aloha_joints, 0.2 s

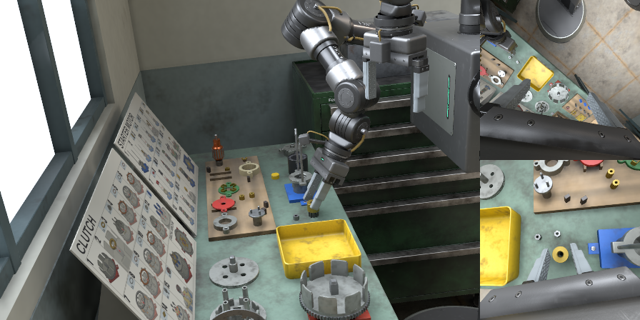R joints 112 -15 -118 119 -66 -22 33, 445 30 843, 49 9 -87, 16 -99 0, 40. L joints 162 41 -113 130 -78 58 -158, 320 271 1160, 0 0 -100, -47 88 0, 110. Torso joints 636. Base. Camera 638 1266 1490, -2 -92 -39, -99 6 -10
[2.836, 0.708, -1.968, 2.262, -1.355, 1.015, -2.750, 1.00, 1.963, -0.253, -2.067, 2.081, -1.146, -0.384, 0.568, 0.36, 0.636, 0.000, 0.000, 0.000]

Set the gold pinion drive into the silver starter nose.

[2.836, 0.708, -1.968, 2.262, -1.355, 1.015, -2.751, 1.00, 1.965, -0.253, -2.065, 2.081, -1.146, -0.381, 0.568, 0.00, 0.636, 0.000, 0.000, 0.000]
